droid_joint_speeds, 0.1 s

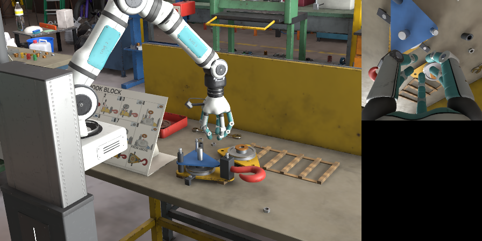R joints 27 27 109 0 43 -12, 507 -228 138, 0 1 -100, 96 -26 -1, 39, tips 0 -28 146, 26 -8 146, 16 22 146, -16 22 146, -26 -9 146. Torso joints 697. Base. Camera -907 -1144 833, 74 57 -35, 59 -80 -4

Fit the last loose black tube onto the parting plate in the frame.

[-0.44, 0.43, -0.42, 0.00, -0.01, 0.41, 0.75, 0.000, 0.000, 0.000, 0.000, 0.000, 0.000, 0.000, 0.000, 0.000, 0.000, 0.000, 0.000, 0.000, 0.000, 0.000, 0.000, 0.000, 0.000, 0.00]
